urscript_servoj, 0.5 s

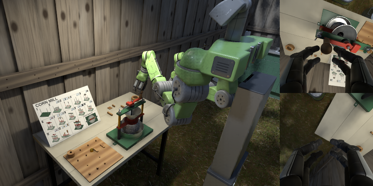R joints 23 -24 93 50 118 144 63, 458 -378 290, 8 -11 -99, 82 57 0, 19, tips 18 -18 146, 18 18 146, -18 18 146, -18 -18 146. L joints -33 19 73 22 39 -131 4, 567 -74 329, 21 4 -98, -27 96 -1, 36, tips 18 26 147, 18 -26 147, -18 -25 146, -18 24 146. Torso joints 813. Base. Camera -210 862 932, 56 -69 -46, -75 -66 7
servoj([0.4011, -0.4270, 1.6149, 0.8722, 2.0621, 2.5197, 1.1032]) # right
rq_move(216) # right
set_thumb([0.018, -0.018, 0.146]) # right
set_index([0.018, 0.018, 0.146]) # right
set_middle([-0.018, 0.018, 0.146]) # right
set_ring([-0.018, -0.018, 0.146]) # right
servoj([-0.5764, 0.3241, 1.2656, 0.3785, 0.6756, -2.2817, 0.0621]) # left
rq_move(183) # left
set_thumb([0.018, 0.026, 0.147]) # left
set_index([0.018, -0.026, 0.147]) # left
set_middle([-0.018, -0.025, 0.146]) # left
set_ring([-0.018, 0.024, 0.146]) # left
set_torso([0.813])
set_base([0.000, 0.000, 0.0000])

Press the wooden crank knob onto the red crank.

rq_move(215) # right
servoj([-0.5753, 0.3691, 1.3092, 0.3274, 0.7172, -2.3453, 0.0980]) # left
set_middle([-0.018, -0.026, 0.147]) # left
set_ring([-0.018, 0.025, 0.147]) # left
set_base([0.000, 0.000, -0.0001])
